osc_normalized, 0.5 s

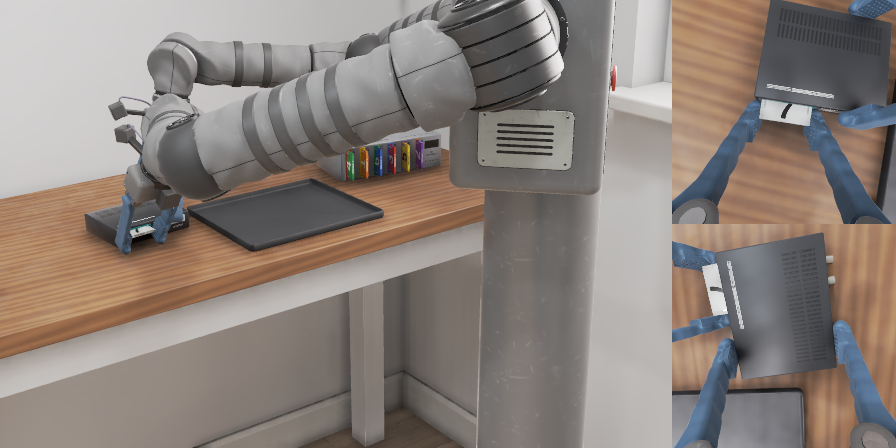R 666 -237 37, 15 22 -96, 82 -58 0, 109. L 646 -135 20, 43 -31 -85, -58 -81 0, 49. Camera -60 1302 623, 24 -91 -35, -97 -25 -2

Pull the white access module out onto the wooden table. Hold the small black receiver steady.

[0.000, 0.000, 0.000, 0.000, 0.000, 0.000, -0.61, -0.076, 0.052, 0.002, -0.001, -0.004, 0.039, 0.37]
